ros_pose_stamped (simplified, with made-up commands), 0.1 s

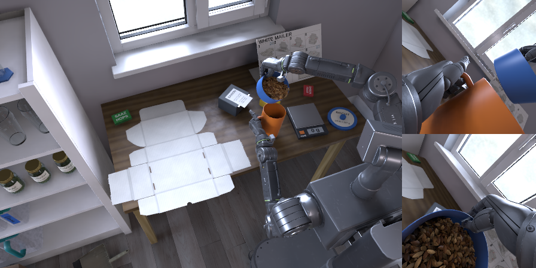R 689 -4 264, 20 10 -97, 89 40 23, 0, tips 14 33 105, 17 44 106, 4 42 105, -10 38 102, -24 40 92. L 593 36 131, 68 -72 13, -72 -69 -7, 0, tips 45 -84 65, 19 -38 47, 4 -37 44, -10 -35 39, -24 -36 47. Base. Camera -175 559 1261, 55 -16 -82, -33 -94 -3
right_pose: {position: {x: 0.6887, y: -0.0037, z: 0.2635}, orientation: {x: 0.538, y: 0.835, z: 0.099, w: 0.058}}
right_gripper: {position: 0.0000}
right_thumb: {thumb_x: 0.0142, thumb_y: 0.0334, thumb_z: 0.1047}
right_index: {index_x: 0.0170, index_y: 0.0442, index_z: 0.1059}
right_middle: {middle_x: 0.0040, middle_y: 0.0423, middle_z: 0.1050}
right_ring: {ring_x: -0.0099, ring_y: 0.0382, ring_z: 0.1015}
right_little: {little_x: -0.0235, little_y: 0.0395, little_z: 0.0921}
left_pose: {position: {x: 0.5930, y: 0.0358, z: 0.1314}, orientation: {x: 0.597, y: -0.284, z: 0.698, w: 0.274}}
left_gripper: {position: 0.0000}
left_thumb: {thumb_x: 0.0453, thumb_y: -0.0837, thumb_z: 0.0654}
left_index: {index_x: 0.0191, index_y: -0.0380, index_z: 0.0469}
left_middle: {middle_x: 0.0042, middle_y: -0.0370, middle_z: 0.0441}
left_ring: {ring_x: -0.0105, ring_y: -0.0353, ring_z: 0.0395}
left_little: {little_x: -0.0240, little_y: -0.0363, little_z: 0.0466}
base: {forward: 0.0000, left: 0.0000, turn_left: 0.000}

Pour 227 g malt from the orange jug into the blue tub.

right_pose: {position: {x: 0.6725, y: -0.0579, z: 0.2595}, orientation: {x: 0.548, y: 0.834, z: 0.060, w: 0.029}}
right_thumb: {thumb_x: 0.0167, thumb_y: 0.0644, thumb_z: 0.0872}
right_index: {index_x: 0.0162, index_y: 0.0253, index_z: 0.0967}
right_middle: {middle_x: 0.0037, middle_y: 0.0355, middle_z: 0.1012}
right_ring: {ring_x: -0.0093, ring_y: 0.0353, ring_z: 0.0999}
left_pose: {position: {x: 0.5927, y: 0.0352, z: 0.1323}, orientation: {x: 0.598, y: -0.283, z: 0.698, w: 0.275}}
left_thumb: {thumb_x: 0.0459, thumb_y: -0.0838, thumb_z: 0.0654}
left_index: {index_x: 0.0196, index_y: -0.0391, index_z: 0.0474}
left_middle: {middle_x: 0.0041, middle_y: -0.0391, middle_z: 0.0449}
left_ring: {ring_x: -0.0106, ring_y: -0.0367, ring_z: 0.0394}
left_little: {little_x: -0.0241, little_y: -0.0367, little_z: 0.0468}
